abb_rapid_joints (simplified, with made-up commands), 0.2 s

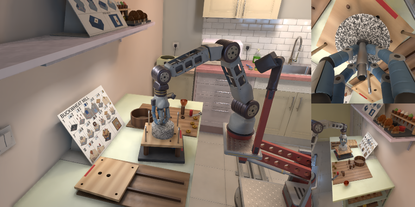R joints -38 26 83 0 71 -99, 766 366 185, -1 -1 -100, -74 67 0, 9, tips 18 -13 145, 18 12 146, -18 4 146, -18 -5 145. Torso joints 338. Base. Camera 554 1312 746, 22 -88 -43, -97 -25 1
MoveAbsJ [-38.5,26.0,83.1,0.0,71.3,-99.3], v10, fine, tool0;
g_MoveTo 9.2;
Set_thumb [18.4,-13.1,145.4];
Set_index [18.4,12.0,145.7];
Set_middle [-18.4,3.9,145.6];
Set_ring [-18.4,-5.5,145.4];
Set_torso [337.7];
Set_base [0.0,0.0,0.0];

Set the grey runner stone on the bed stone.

MoveAbsJ [-38.5,26.1,82.9,-0.1,71.7,-99.3], v10, fine, tool0;
g_MoveTo 99.6;
Set_thumb [18.3,-76.1,143.4];
Set_index [18.4,71.0,146.7];
Set_middle [-18.4,68.9,147.6];
Set_ring [-18.4,-73.5,146.4];
Set_base [0.0,0.1,0.0];
